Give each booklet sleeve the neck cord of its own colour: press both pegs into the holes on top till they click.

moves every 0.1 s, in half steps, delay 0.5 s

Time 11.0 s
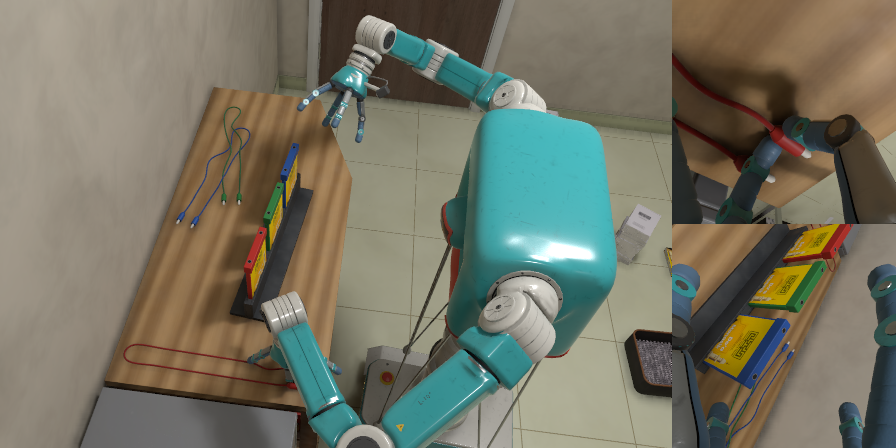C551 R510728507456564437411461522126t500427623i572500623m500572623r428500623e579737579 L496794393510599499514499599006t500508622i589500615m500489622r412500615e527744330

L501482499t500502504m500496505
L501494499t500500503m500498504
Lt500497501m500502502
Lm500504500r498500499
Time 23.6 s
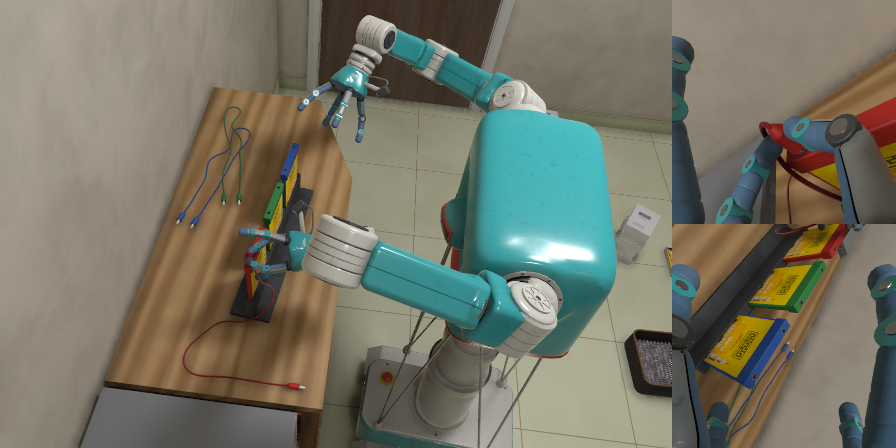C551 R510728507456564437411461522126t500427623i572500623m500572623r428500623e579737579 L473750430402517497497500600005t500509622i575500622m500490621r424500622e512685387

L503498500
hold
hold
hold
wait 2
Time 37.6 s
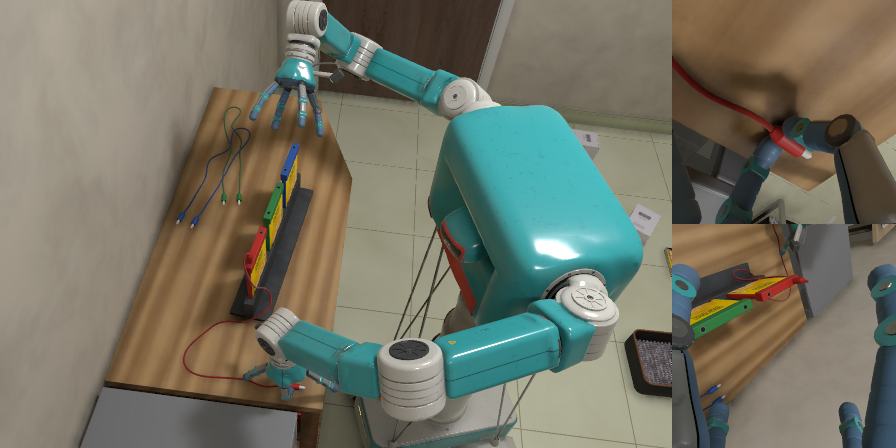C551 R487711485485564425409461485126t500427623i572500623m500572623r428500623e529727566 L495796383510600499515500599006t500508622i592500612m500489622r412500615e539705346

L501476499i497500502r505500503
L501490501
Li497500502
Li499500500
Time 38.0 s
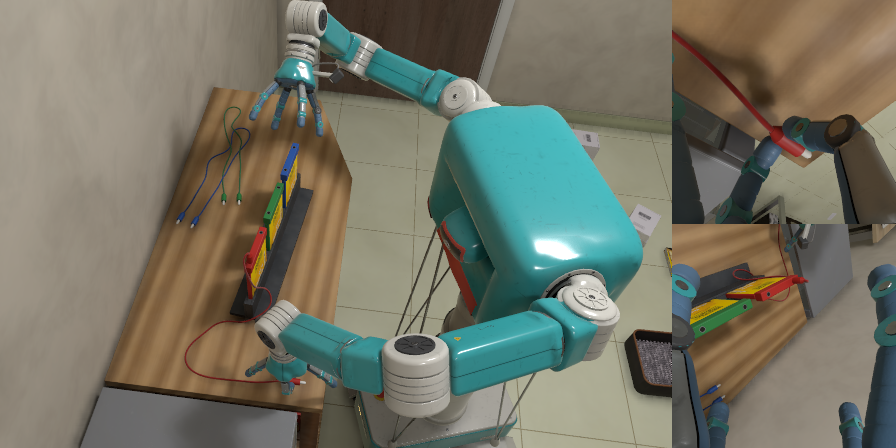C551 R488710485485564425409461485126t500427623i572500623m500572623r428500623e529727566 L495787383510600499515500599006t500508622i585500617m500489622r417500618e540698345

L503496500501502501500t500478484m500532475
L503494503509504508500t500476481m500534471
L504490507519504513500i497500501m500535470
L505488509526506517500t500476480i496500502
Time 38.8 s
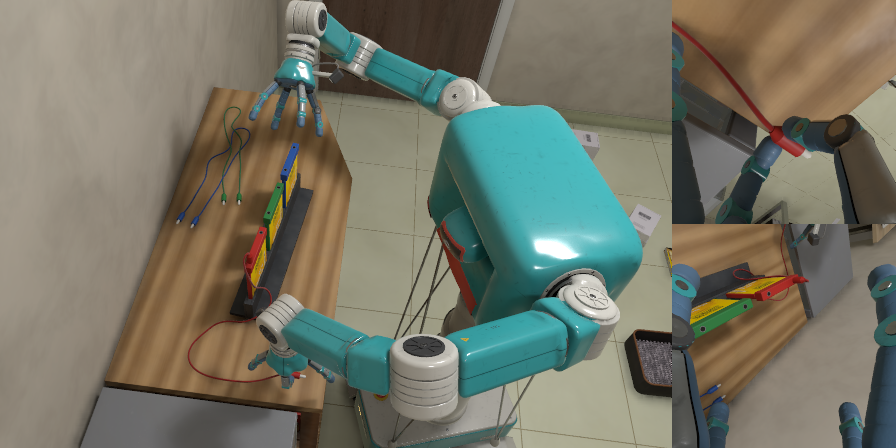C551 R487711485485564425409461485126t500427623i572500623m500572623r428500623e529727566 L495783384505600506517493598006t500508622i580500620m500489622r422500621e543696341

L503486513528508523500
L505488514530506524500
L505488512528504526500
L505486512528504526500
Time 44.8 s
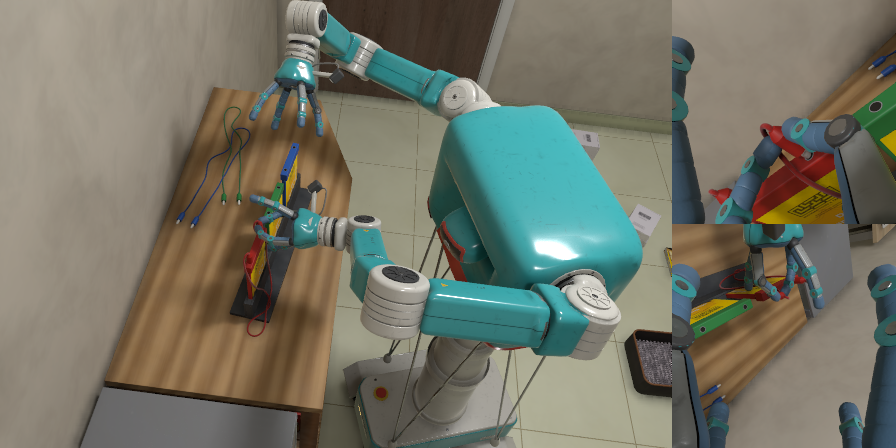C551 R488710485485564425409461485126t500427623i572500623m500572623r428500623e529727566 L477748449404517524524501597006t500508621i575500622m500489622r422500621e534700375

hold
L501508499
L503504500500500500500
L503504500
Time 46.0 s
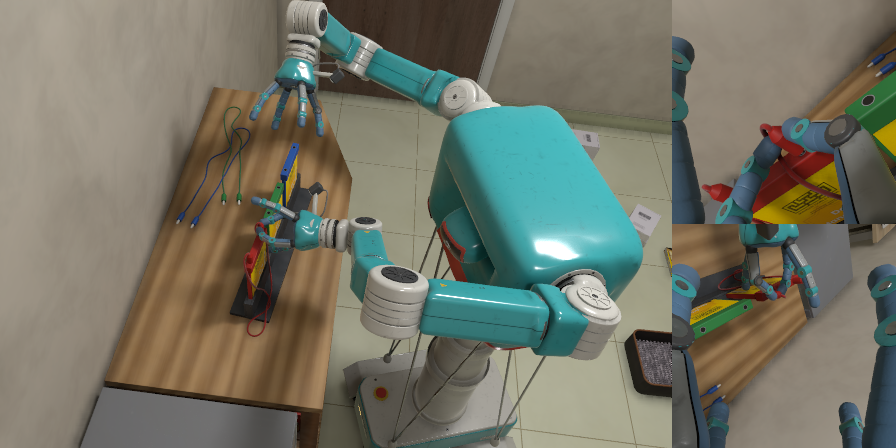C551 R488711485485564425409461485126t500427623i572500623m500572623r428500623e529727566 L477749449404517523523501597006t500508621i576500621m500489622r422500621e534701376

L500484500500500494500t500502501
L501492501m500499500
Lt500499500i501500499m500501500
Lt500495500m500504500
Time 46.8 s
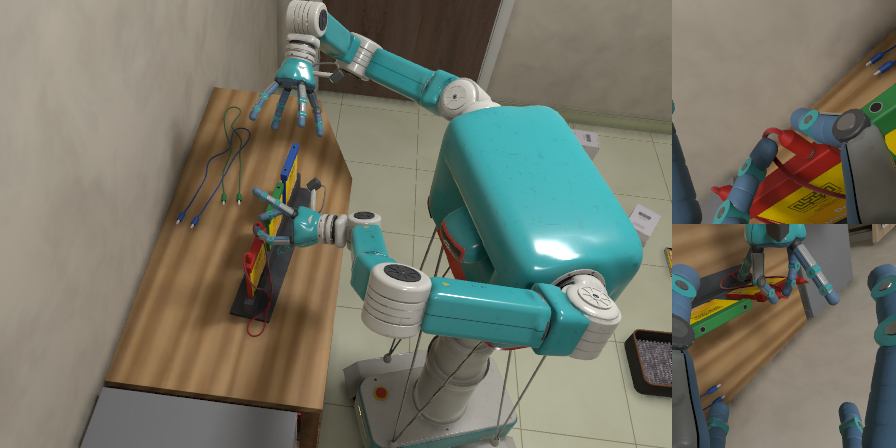C551 R487710485485564425409461485126t500427623i572500623m500572623r428500623e529727566 L477747449405520523523500597017t500515624i596500609m500485623r404500609e534698375

Lt500493497i501500499m500509496
Lt500486492i499500501m500519489r502500502
Lt500480487i496500503m500527481r505500504
L501500499t500480486i494500505m500527480r507500505
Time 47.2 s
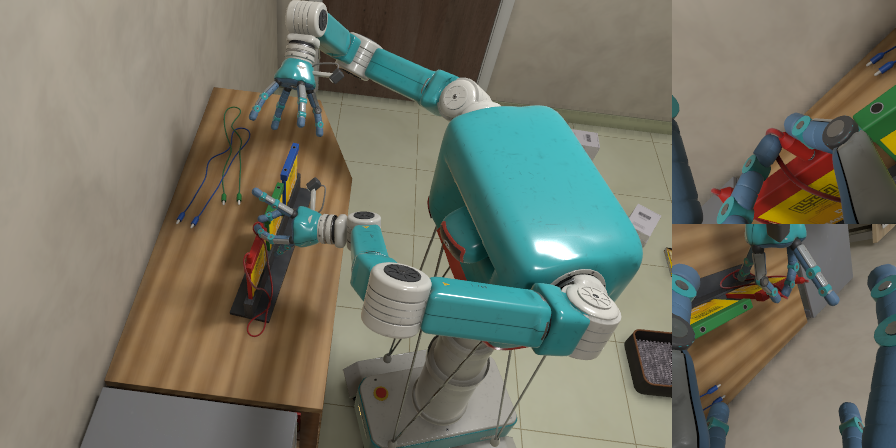C551 R488711485485564425409461485126t500427623i572500623m500572623r428500623e529727566 L477747449405520523523500597007t500509624i595500610m500489624r404500609e534698375

L501504499500500497500t500479486i494500504m500529479r505500504
L504510499499500496500t500478484i495500504m500531476r505500504
L504516499498500494500t500476482i495500504m500533472r506500504
L503522500498500494500i494500504
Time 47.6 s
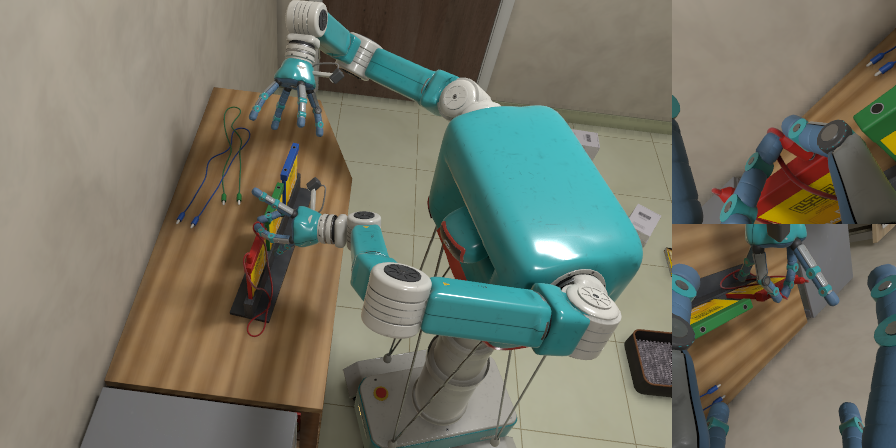C551 R488711485485564425409461485126t500427623i572500623m500572623r428500623e529727566 L477747449405520523523500597002t500507624i593500611m500491624r406500611e534698375

L503526500499500493500i498500502m500533473r505500503
L503524500499500493500i499500501r505500503
Lr505500503
hold
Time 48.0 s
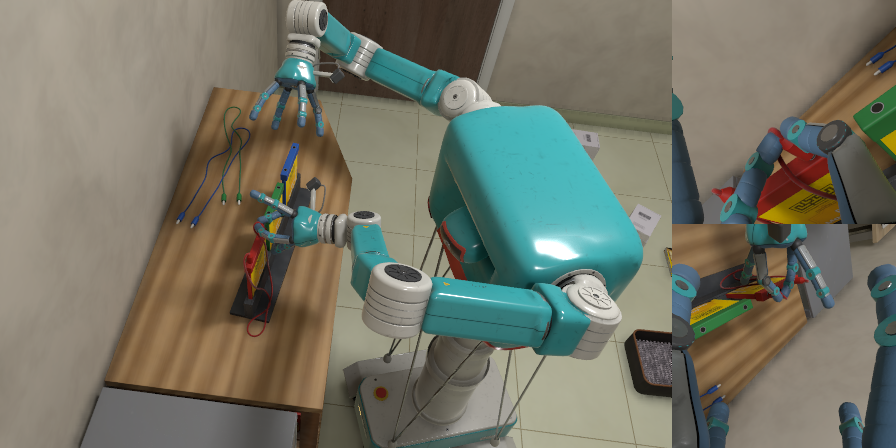C551 R488710485485564425409461485126t500427623i572500623m500572623r428500623e529727566 L477747448405521522523500597001t500506623i587500616m500491624r413500616e534698375

L501522499
hold
L501512499499502499500
L501504499500502500500
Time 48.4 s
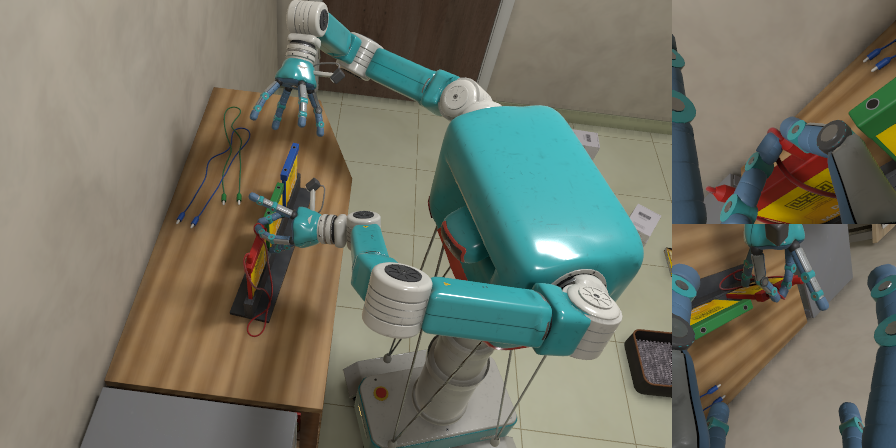C551 R488710485485564425409461485126t500427623i572500623m500572623r428500623e529727566 L477748449405522522523500597001t500506623i584500618m500491624r419500620e534698375

L501504499
hold
hold
Ri502500499r498500499
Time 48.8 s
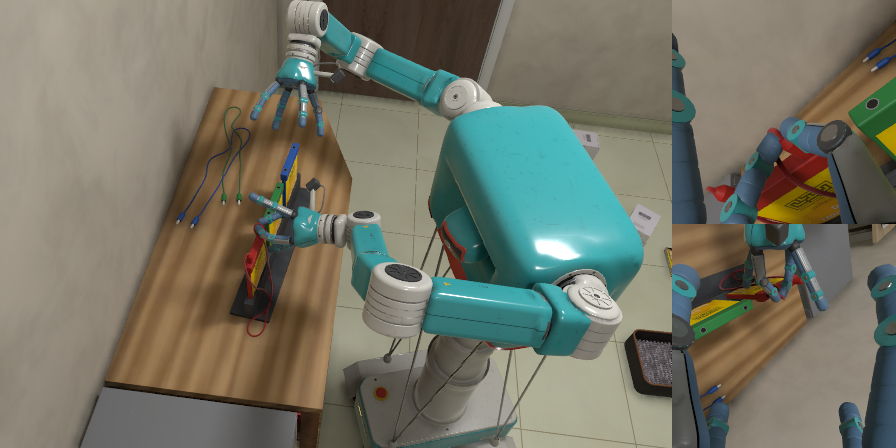C551 R488710485485564425409461485126t500427623i572500623m500572623r428500623e529727566 L477748449405522522523500597001t500506623i584500618m500492623r421500621e534698375

Ri508500496r492500496
Ri516500491r484500491
Ri516500491r484500491
Ri515500490r485500490
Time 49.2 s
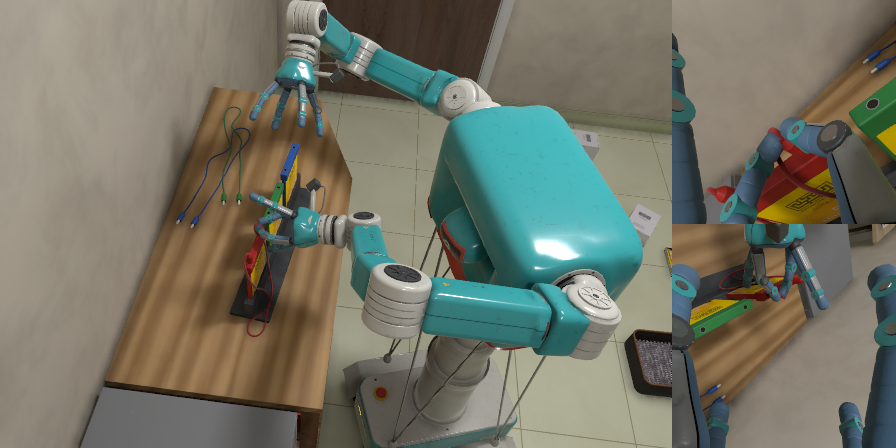C551 R488710485485564425409461485126t500427623i572500623m500572623r428500623e529727566 L477748449405522523523500597001t500506623i584500618m500492623r421500621e534698375

Ri511500492r489500492
hold
hold
hold
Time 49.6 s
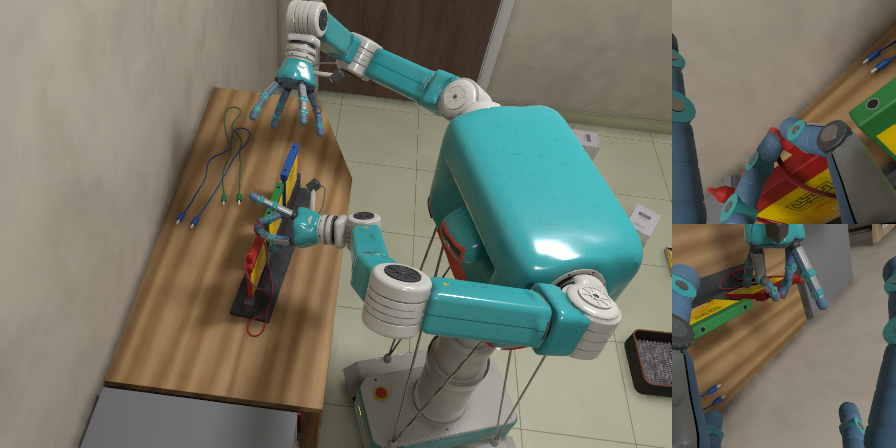C551 R488710485485564425409461485126t500427623i588500615m500572623r412500615e529727566 L477748449405522523523500597001t500506623i584500618m500492623r421500621e534698375

L503500500500500500500t500479484i502500498m500530476r499500499
L501498501t500490492i505500497m500517488r492500495
L500498500t500504498i510500492m500500497r486500491
Lt500508500i511500491m500494500r485500490
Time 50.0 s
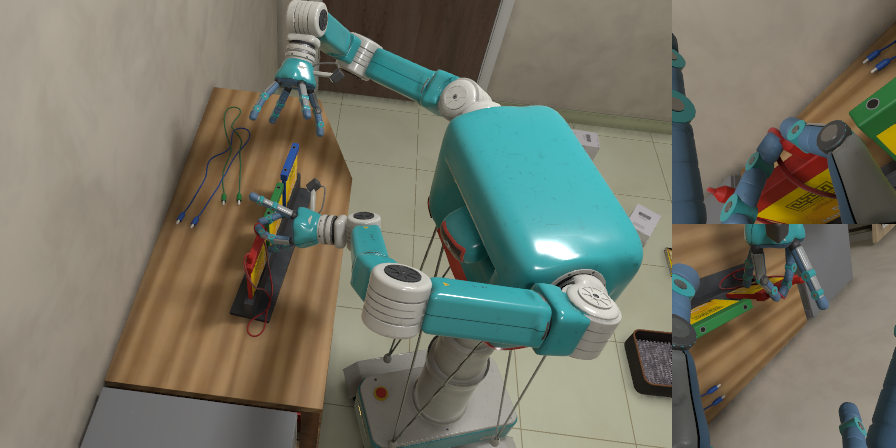C551 R488710485485564425409461485126t500427623i597500608m500572623r403500608e529727566 L477748449405522523523500597001t500506623i584500618m500492623r421500621e534698375

Lt500508501m500493501r491500493
R500498500501498501500t500504500m500496500 L506496500t500506501i505500496m500493501r495500496
R494504500507492505500t500512500m500488500 L523488496t500502500m500496500r497500497
R486510499514486509500t500512500 L537476491m500499500
R482514500518480514500t500510499m500490499 L537454491t500499500m500501500
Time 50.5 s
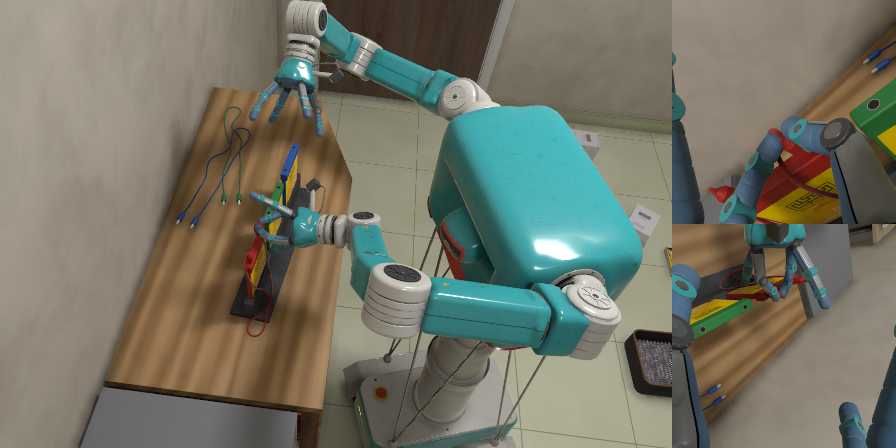C551 R487711485485564425409461485126t500427623i597500608m500572623r403500608e529727566 L477748448405522523523500597007t500510622i591500612m500490622r409500613e534698375

R477516501519476515500t500507500m500490500 L532438488e510460475
R476518500520474517500t500505500m500489500 L528438465500510500500
R477518499520474517500t500505500m500488500 L524450436501522501500
R477516499520476517500t500506500m500489500 L521470415501530501500
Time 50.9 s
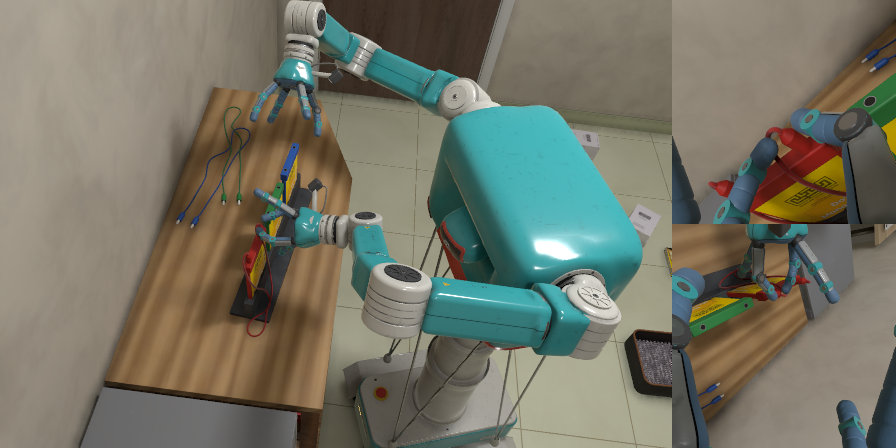C551 R486712485486567427411459480115t500436624i597500608m500564624r403500608e527726564 L480747448405522523524500597018t500516623i597500608m500484623r405500610e535696374

R479516500520476517500t500507500m500488500 L520488408500534500500
R480516502522474518500t500508500m500488500 L520496405500534500500
R480516502519474518500t500508500m500488500 L520498408501532501500
R482516500519474518500t500508500m500488500e491484490 L517498423501528501500
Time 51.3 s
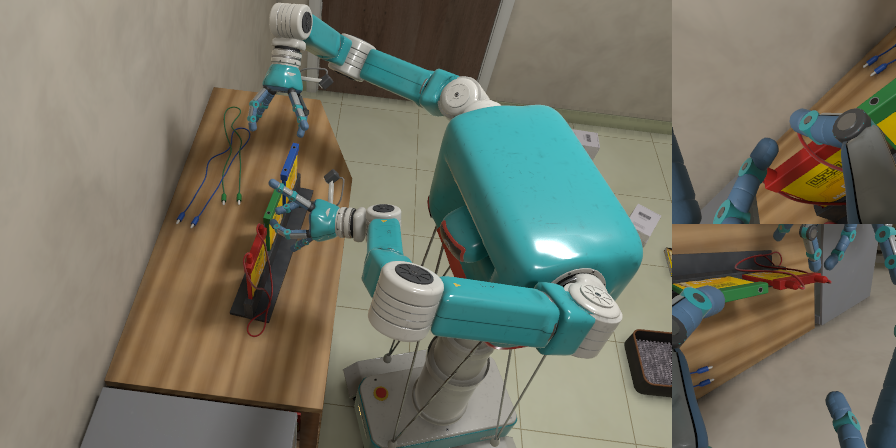C551 R481716485491576435422454458093t500445623i597500608m500552623r403500608e522724560 L486735442407522528529500596016t500515623i596500608m500485623r404500608e539686360

R483516502520474517500t500511500m500487500e493476493 L513498446500522500500
R483516505519474515500t500512500m500487500e493478493 L507498472
R481516503519474515500t500512500m500494500 L502498490500504500500
R481516503519474515500t500513500m500494500e491488487
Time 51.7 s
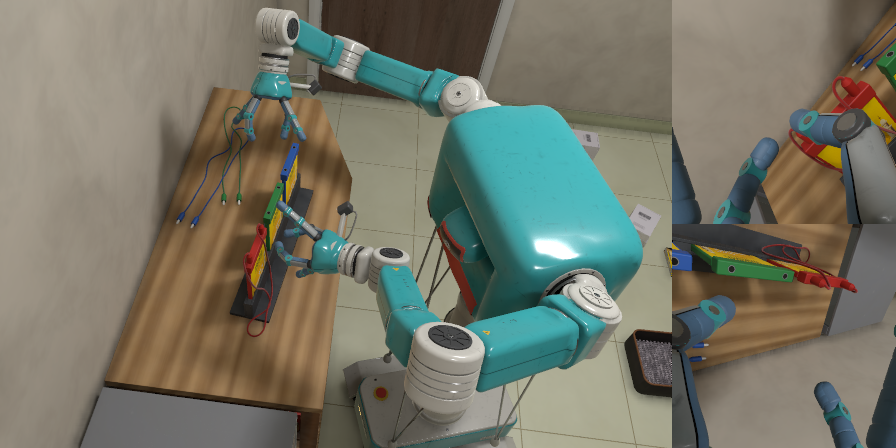C551 R476721485492585447441453434068t500455623i597500608m500536623r403500608e519722555 L491733420418521553554499584016t500515623i596500608m500485623r404500608e552686331

R484514503519472515500t500510500m500498499e496474496
R487516503520472514500t500511496i498500501m500481492r502500501
R488518505519472513500t500503500i499500500m500498500r501500500
R487518503519472513500t500508497i499500501m500490496r501500501
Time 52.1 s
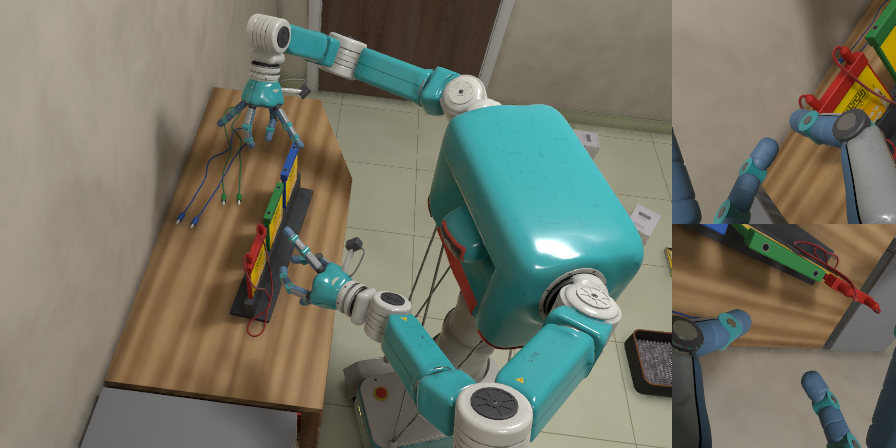C551 R472725486491590457459458419043t500467623i597500608m500524624r403500608e517718553 L493733412423521561562499579016t500515623i596500608m500485623r404500608e560689321

R488516505518474511500t500517492i497500502m500481488r503500502
R496508504511484506500t500499501i501500499m500506502r499500499
R500500503
Ri503500498r497500498
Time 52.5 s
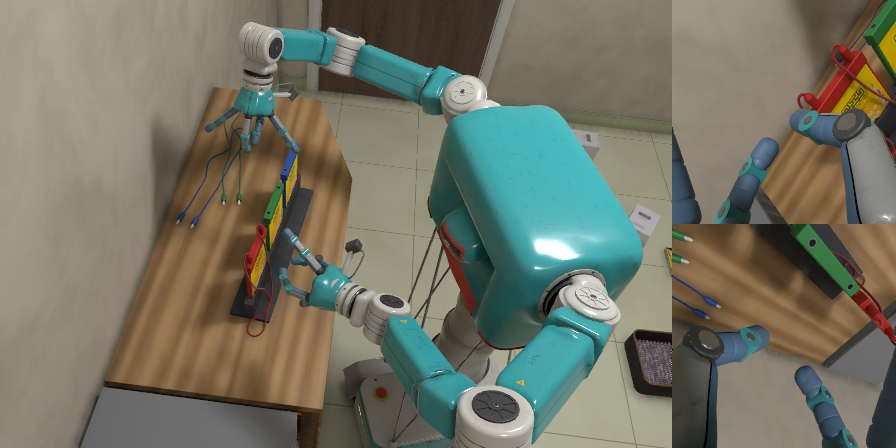C551 R468729487489595469481468407019t500481622i595500609m500513620r405500609e516714551 L493733412424521561562499578016t500515623i596500608m500485623r404500608e560689321

R501496499500500500500
R500498500501498501500
R497506503508486503500
R493514507515476508500
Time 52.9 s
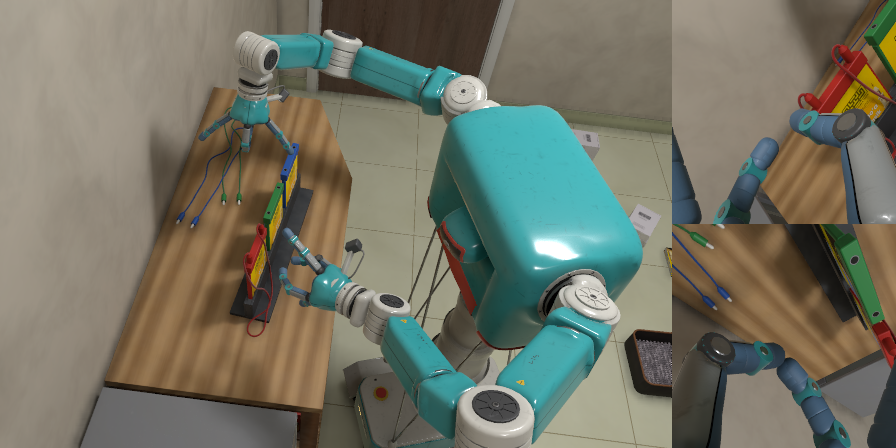C551 R466732488487597477498477403007t500487620i594500610m500508618r406500610e515714550 L493733412424521561562499578016t500515623i596500608m500485623r404500608e560689321

R490518506518470508500e499482499
R491520508519470507500e501476501
R492518509519470507500e498492494 L503496500
R492520509518468508500e496500496
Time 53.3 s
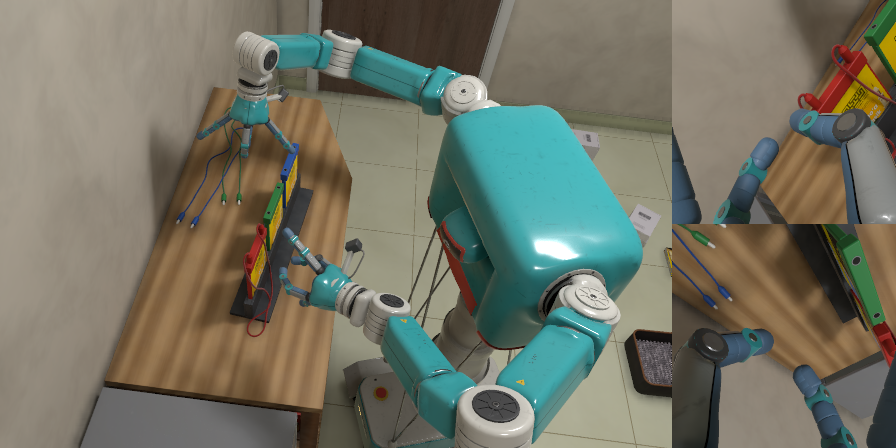C551 R465732488487597478500478402024t500481623i597500608m500519623r403500608e515714549 L493733412424521561562499578016t500515623i596500608m500485623r404500608e560689321

R492524509518468505500
R494520511518468505500
R496520511517468504500
R496524514518470503500
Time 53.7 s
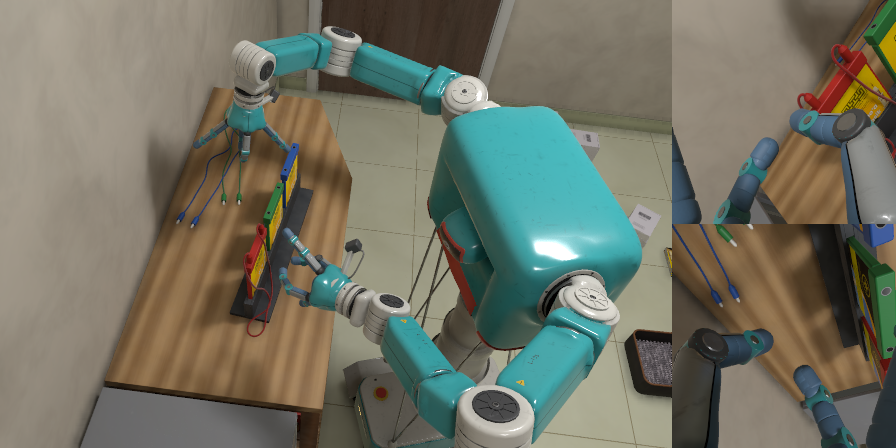C551 R463737490485598491526495403024t500481623i597500608m500519623r403500608e514711548 L493733412424521561562499578016t500515623i596500608m500485623r404500608e560688321

R496524514517468501500
R496526514517468501500
R498528515514468501500
R499528517514466501500
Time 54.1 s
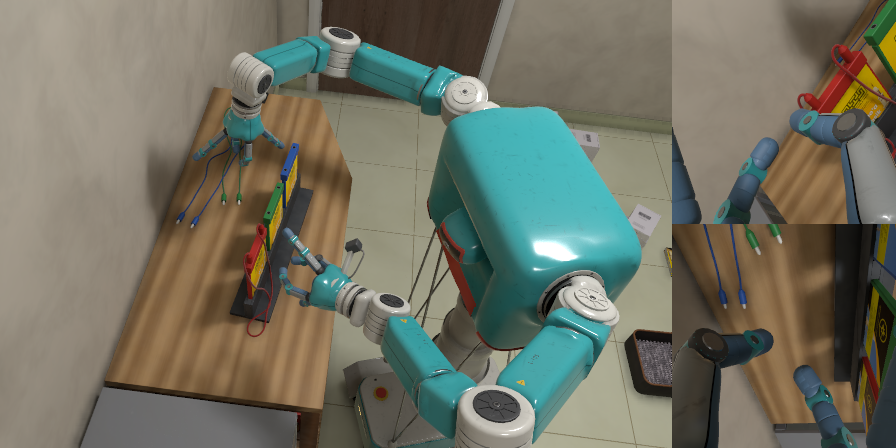C551 R461743492483599500548509413025t500481623i597500608m500519623r403500608e514712548 L493733412424521561562499578016t500515623i596500608m500485623r404500608e560689321

R500528518514466501500
R500530521513466499500
R500530521511466498500
R503532521511464498500
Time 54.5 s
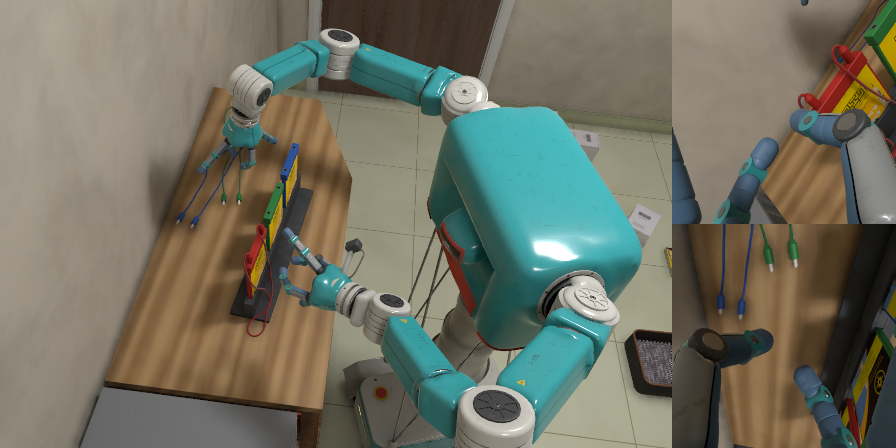C551 R459749496481598508568519429025t500481623i597500608m500519623r403500608e514713548 L493733412424521561562499578016t500515623i596500608m500485623r404500608e560689321

R504534523509464498500
R503534524506464500500
R504536526503464500500
R505538527501464501500
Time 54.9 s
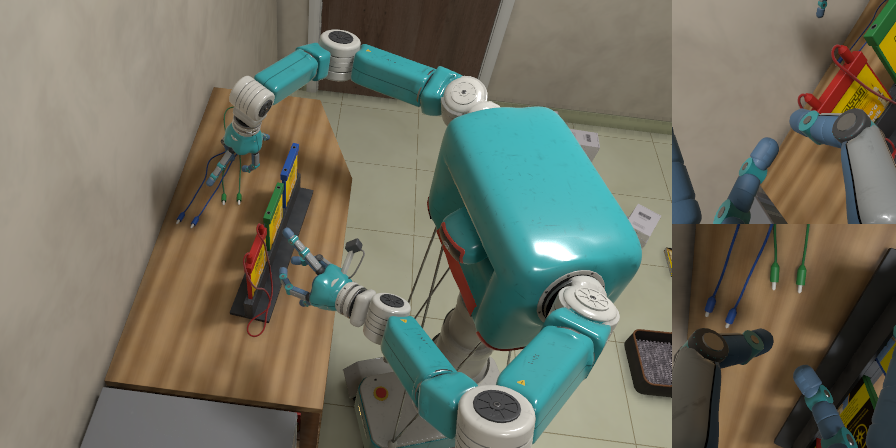C551 R459755500479597513582524448025t500481623i597500608m500519623r403500608e515715550 L493733412424521561562499578016t500515623i596500608m500485623r404500608e560689321

R505538527499464501500
R505538527496466501500
R506532524494470502500
R504524520493476504500
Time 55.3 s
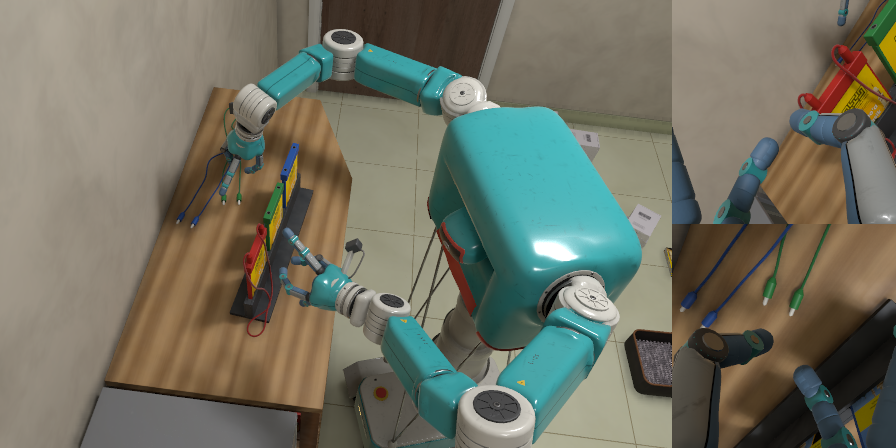C551 R459764504477596512593526475025t500481623i597500608m500519623r403500608e519718556 L493733412424521561562499578016t500515623i596500608m500485623r404500608e560689321

R502512511
hold
R501498499500500500500
hold
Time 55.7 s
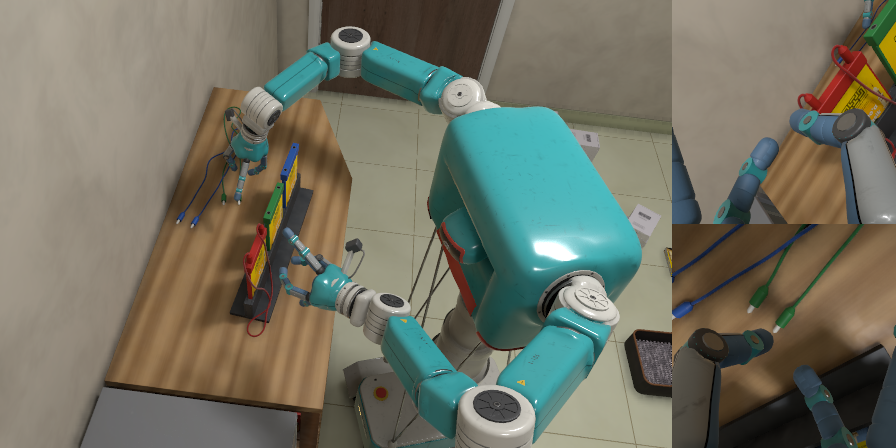C551 R460773510474596505597526500025t500481623i597500608m500519623r403500608e525721563 L493733412424521561562499578016t500515623i596500608m500485623r404500608e560689321

R500500500
R496514498496498490500
R489530496493498480500
R481544493490498471500
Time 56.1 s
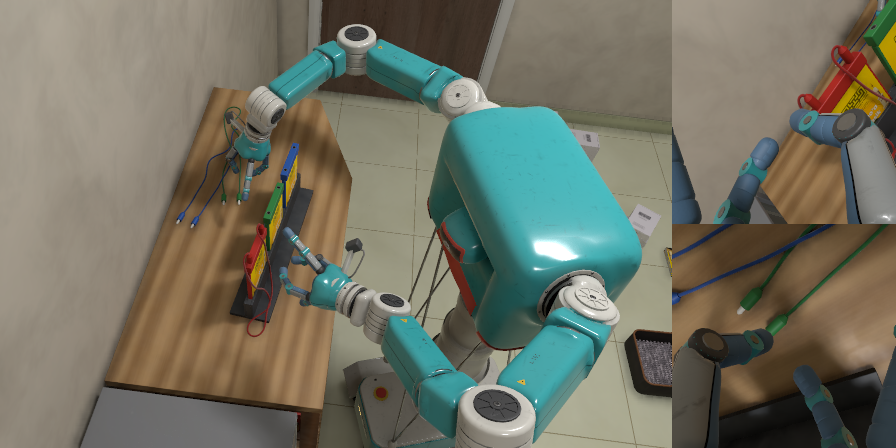C551 R460776512472596500596528507025t500481623i597500608m500519623r403500608e526721565 L493733412424521561562499578016t500515623i596500608m500485623r404500608e560689321

R479552492491498468500
R485552492493498474500
R492550497494498484500
R497542500496500493500
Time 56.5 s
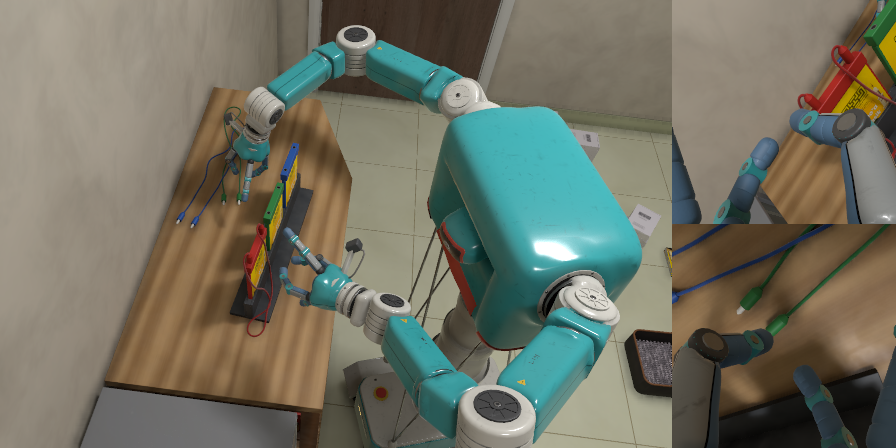C551 R459779512480598497598520507025t500481623i597500608m500519623r403500608e524723562 L493733412424521561562499578016t500515623i596500608m500485623r404500608e560689321

R500532500
R501514501
R503506500
R503506500t500504501m500496501
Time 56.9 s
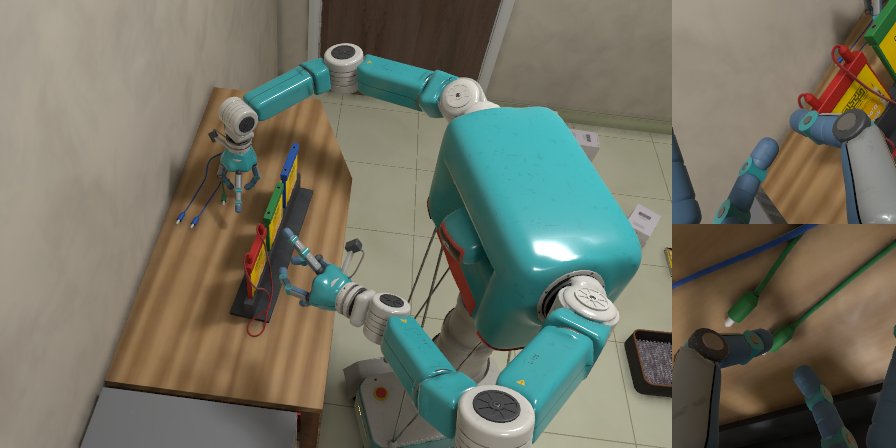C551 R456790510499600491600502508025t500481623i597500608m500519623r403500608e519731553 L493733412424521561562499578016t500515623i596500608m500485623r404500608e560689321

hold
Rt500505500
Rt500506500m500495500
Rt500506500m500495500
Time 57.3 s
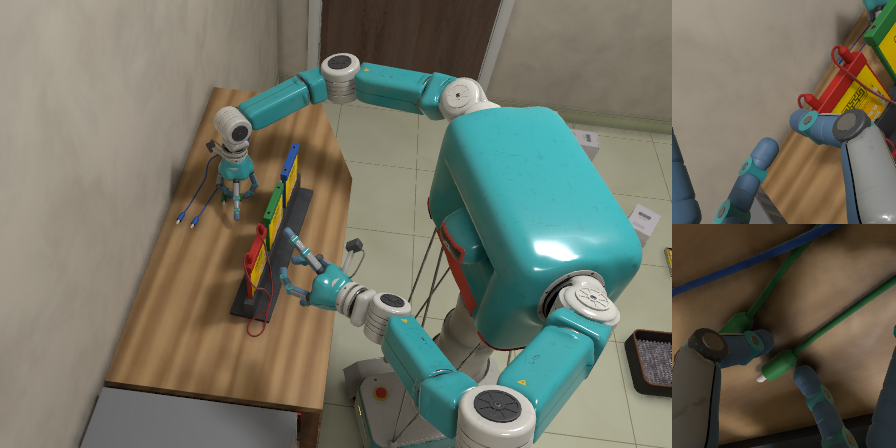C551 R455795510501600490600500508024t500481623i597500608m500519623r403500608e518733551 L493733412424521561562499578016t500515623i596500608m500485623r404500608e560689321

Rt500505500m500495500
Rt500506500m500495500
Rt500505497m500493496
Rt500513491i497500502m500481488r503500502
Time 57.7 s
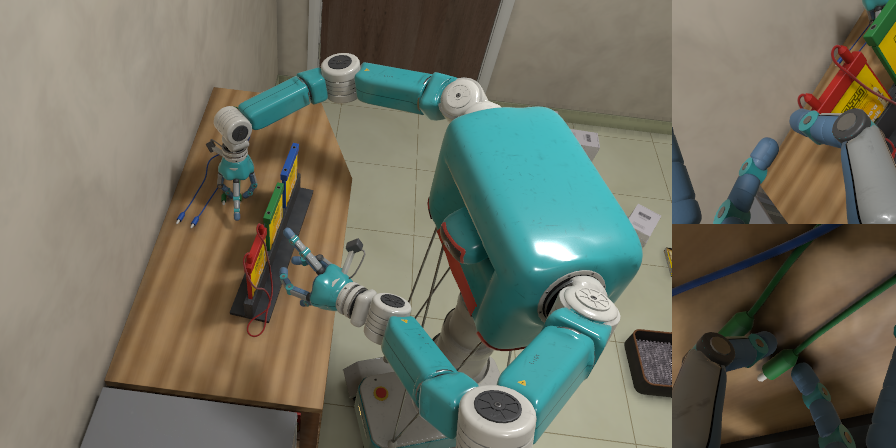C551 R455795510500600490600500508017t500486623i597500608m500516623r403500608e518732552 L493733412424521561562499578016t500515623i596500608m500485623r404500608e560689321

Rt500519486i495500505m500471479r505500505
R504498502t500521485i495500504m500471478r505500504
R506480500t500520486i495500504r505500504
R503462500i495500504r505500504
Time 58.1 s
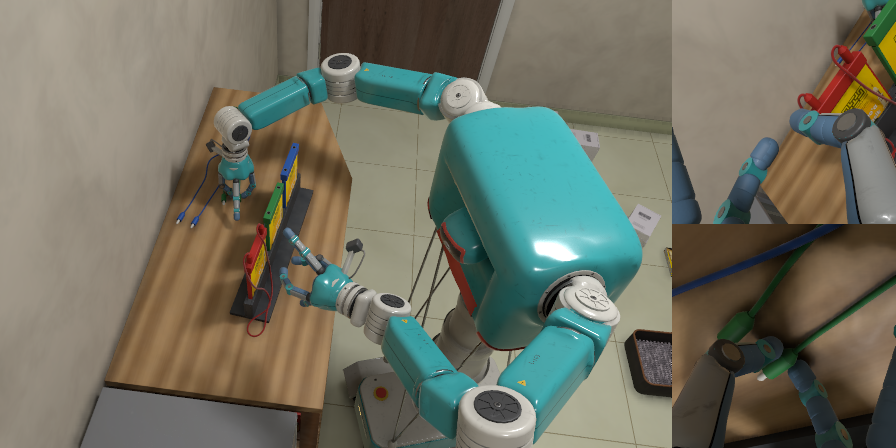C551 R455795510500600490600501508010t500490624i597500608m500513624r403500608e518732552 L493733412424521561562499578016t500515623i596500608m500485623r404500608e560689321

R501450501i495500504r505500504
R501450501i494500504r506500504
R503456500
R501468499
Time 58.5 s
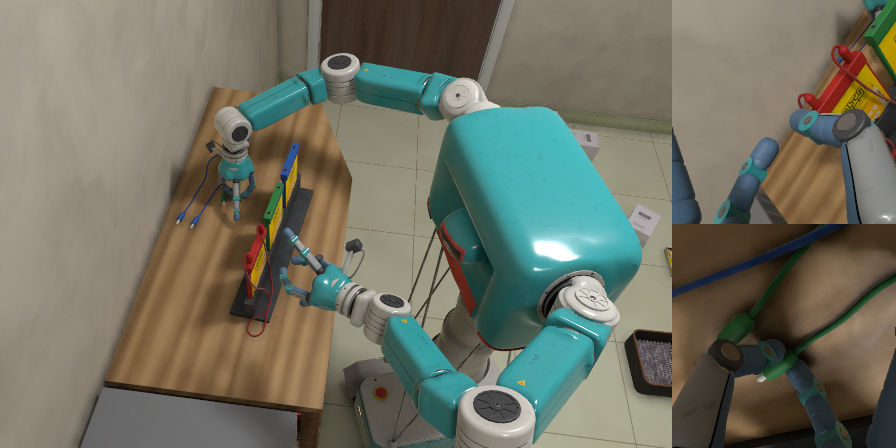C551 R455795510501600490600500508006t500491622i592500612m500511622r408500612e518732552 L493733412424521561562499578016t500515623i596500608m500485623r404500608e560689321

R500482500i496500502r504500502
Ri496500502r504500502
Ri496500502r504500502
R503498500i496500502r504500502
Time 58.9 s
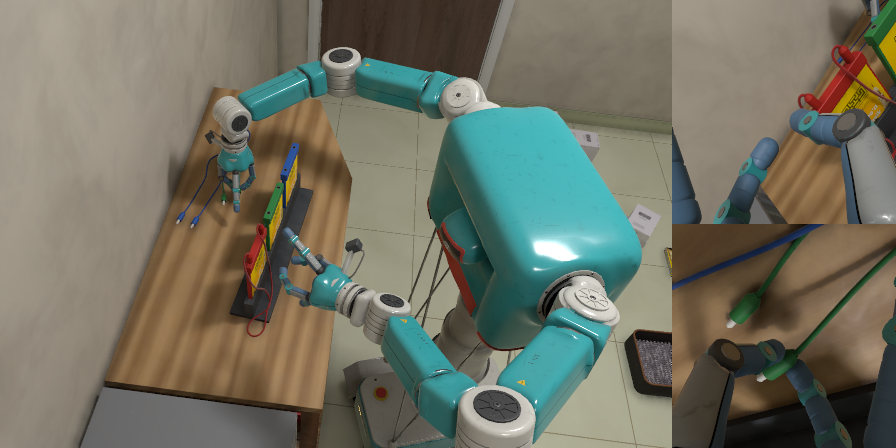C551 R455785510501600490600500508006t500491622i585500617m500511622r415500617e518728553 L493733412424521561562499578016t500515623i596500608m500485623r404500608e560689321

R504490496503498500500t500524481i496500502m500466471r504500502
R505468485510492505500t500525480m500465469
R507442472515486511500i497500501m500465468r503500501
R509422462520480514500t500525480
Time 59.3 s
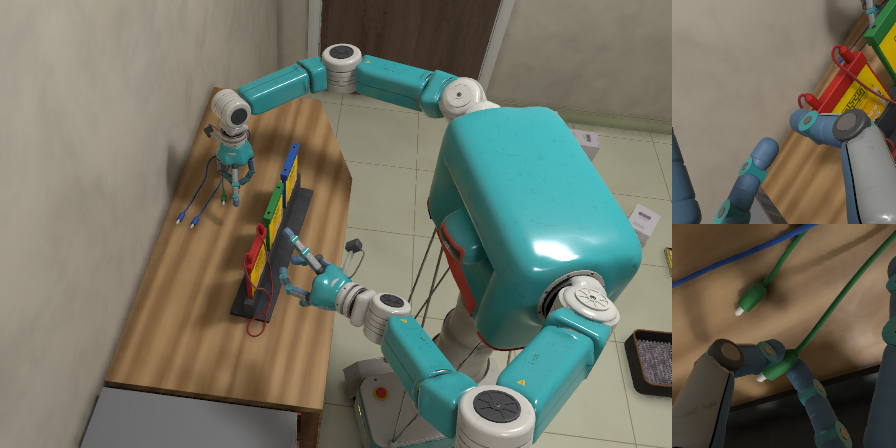C551 R455782510501600490600500508006t500491622i581500619m500511622r419500619e518727553 L493733412424521561562499578016t500515623i596500608m500485623r404500608e560689321

R511412458523478514500
R513408454525478516500
R516410454524480519500
R518414454524478519500
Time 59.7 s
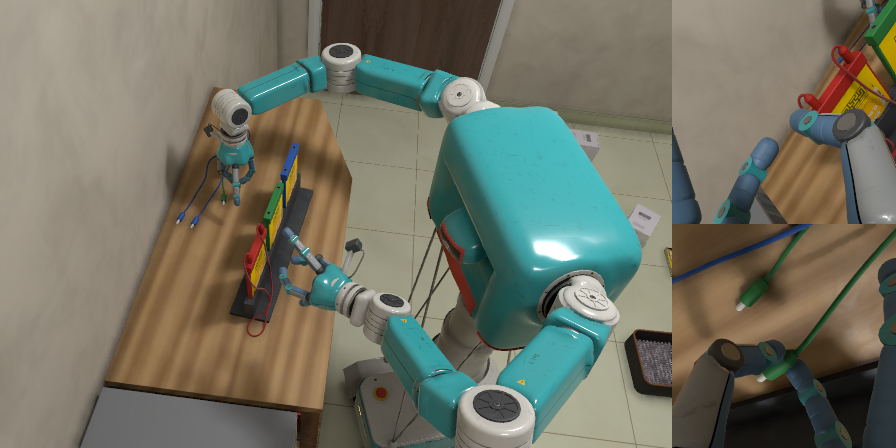C551 R456778508498600495599502512006t500492622i577500621m500511622r423500621e517724552 L493733412424521561562499578016t500515623i596500608m500485623r404500608e560689321

R520418453524478519500e486448467
R521426455523478517500e492432470
R523436456522478518500e497428473
R525448459522478518500e498442470
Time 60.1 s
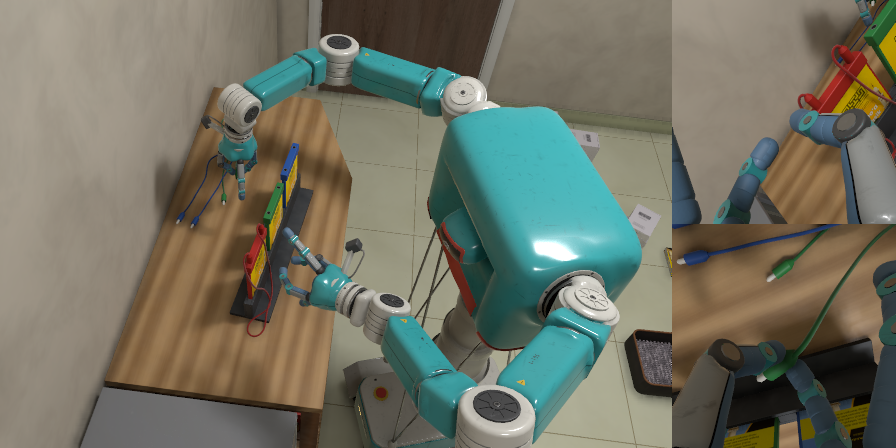C551 R458759499486598512595510529006t500492622i575500622m500511622r425500622e514714547 L493733412424521561562499578016t500515623i596500608m500485623r404500608e560689321

R527456461520478520500e500446470
R527462461520476520500e505442472
R528468462520476520500e505450472
R529474464519476518500e503462473
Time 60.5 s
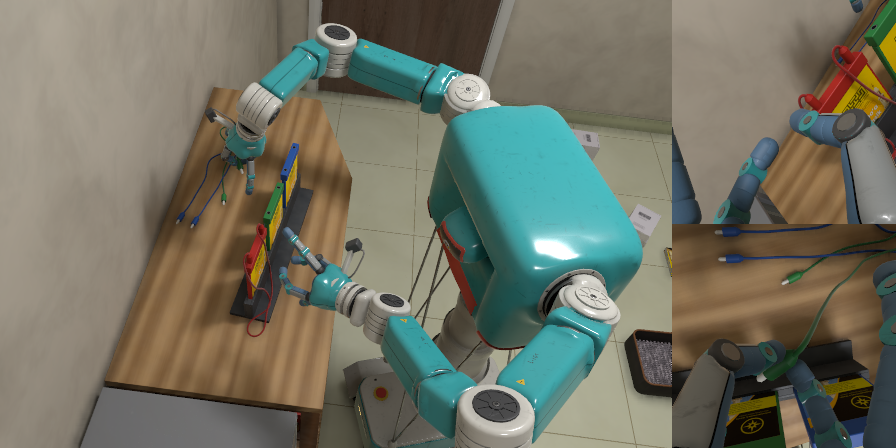C551 R462740488466590526586518549006t500492622i575500622m500511622r425500622e511700540 L493733412424521561562499578016t500515623i596500608m500485623r404500608e560689321

R528480465517476519500e505462472
R525484468517476519500e506464473
R526486469517476519500
R526490469519474521500
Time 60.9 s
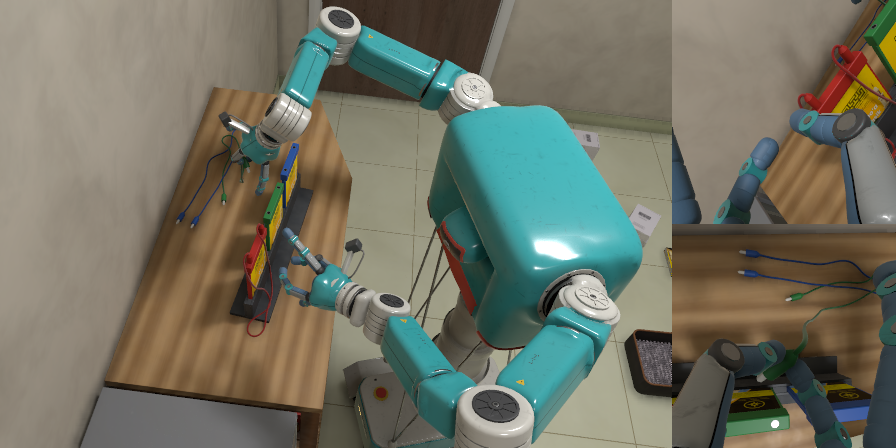C551 R467732479448579533572521566006t500492622i575500622m500511622r425500622e512689534 L493733412424521561562499578016t500515623i596500608m500485623r404500608e560688321

R523492472517474522500e506474471
R523494472516474521500e509468468
R523496472516474521500
R520498474516474521500
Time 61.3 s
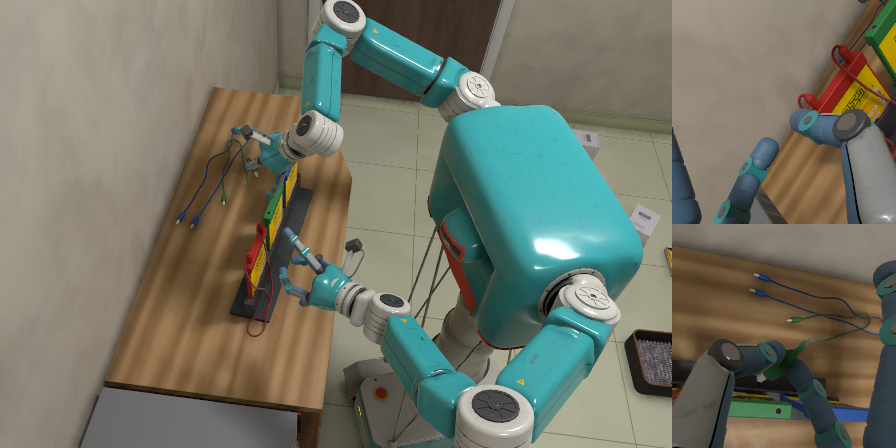C551 R472728472433567532558520579006t500492622i575500622m500511622r425500622e513682528 L493733412424521561562499578016t500515623i596500608m500485623r404500608e560689321

R517498477516476521500
R517498474516476521500
R517498474516474521500
R516498475514474522500
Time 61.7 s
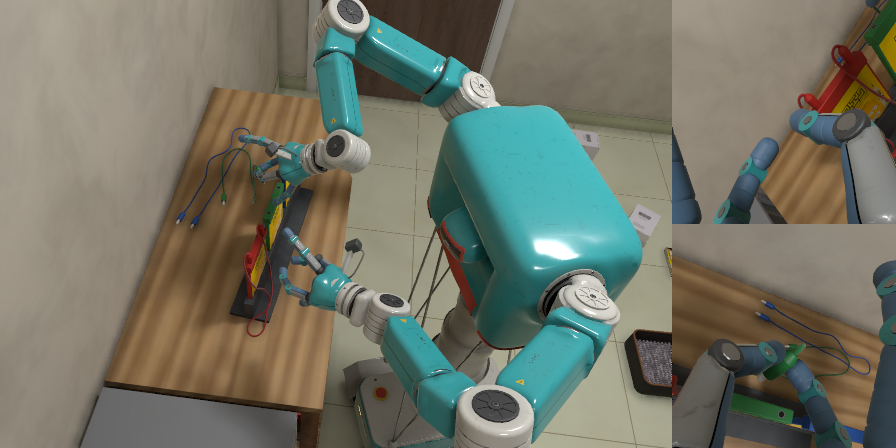C551 R476727465417550525537517591006t500492622i575500622m500511622r425500622e514677521 L493733412424521561562499578016t500515623i596500608m500485623r404500608e560688321

R514498480514476522500
R511498482512480519500
R509498486509484513500
R505498493
